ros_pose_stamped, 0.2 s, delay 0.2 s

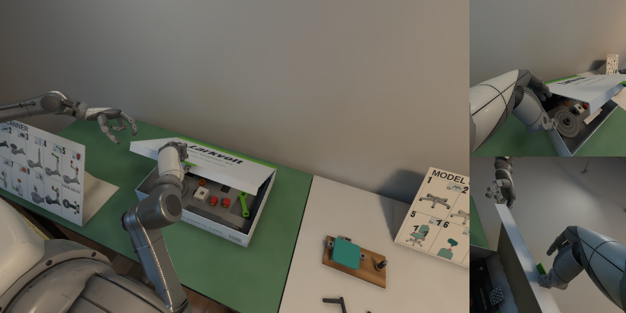R 513 -20 1131, 80 4 -60, 48 57 67, 31, tips 13 18 134, 16 84 135, 7 47 81, -11 44 72. L 560 265 1076, -20 -70 -68, -96 27 0, 50, tips 13 -18 134, 25 -84 135, 7 -84 135, -11 -43 72. Base. Camera 87 -368 1678, 65 27 -72, 40 -92 2
right_pose: {position: {x: 0.5126, y: -0.0195, z: 1.1312}, orientation: {x: 0.407, y: 0.797, z: 0.220, w: 0.388}}
right_gripper: {position: 0.0314}
right_thumb: {thumb_x: 0.0132, thumb_y: 0.0180, thumb_z: 0.1340}
right_index: {index_x: 0.0159, index_y: 0.0839, index_z: 0.1353}
right_middle: {middle_x: 0.0070, middle_y: 0.0473, middle_z: 0.0805}
right_ring: {ring_x: -0.0108, ring_y: 0.0435, ring_z: 0.0715}
left_pose: {position: {x: 0.5603, y: 0.2649, z: 1.0765}, orientation: {x: 0.554, y: -0.731, z: 0.240, w: 0.318}}
left_gripper: {position: 0.0497}
left_thumb: {thumb_x: 0.0132, thumb_y: -0.0178, thumb_z: 0.1337}
left_index: {index_x: 0.0254, index_y: -0.0835, index_z: 0.1353}
left_middle: {middle_x: 0.0066, middle_y: -0.0839, middle_z: 0.1354}
left_ring: {ring_x: -0.0107, ring_y: -0.0435, ring_z: 0.0716}
base: {forward: 0.0000, left: 0.0000, turn_left: 0.000}

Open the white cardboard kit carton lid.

right_pose: {position: {x: 0.5904, y: -0.0181, z: 1.2166}, orientation: {x: 0.380, y: 0.808, z: 0.244, w: 0.378}}
right_thumb: {thumb_x: 0.0137, thumb_y: 0.0184, thumb_z: 0.1343}
right_middle: {middle_x: 0.0065, middle_y: 0.0473, middle_z: 0.0805}
right_ring: {ring_x: -0.0108, ring_y: 0.0431, ring_z: 0.0715}
left_pose: {position: {x: 0.5601, y: 0.2656, z: 1.0765}, orientation: {x: 0.554, y: -0.731, z: 0.240, w: 0.318}}
left_gripper: {position: 0.0493}
left_thumb: {thumb_x: 0.0132, thumb_y: -0.0178, thumb_z: 0.1336}
left_index: {index_x: 0.0257, index_y: -0.0836, index_z: 0.1352}
left_middle: {middle_x: 0.0066, middle_y: -0.0841, middle_z: 0.1354}
left_ring: {ring_x: -0.0107, ring_y: -0.0438, ring_z: 0.0716}
base: {forward: 0.0001, left: 0.0000, turn_left: 0.000}
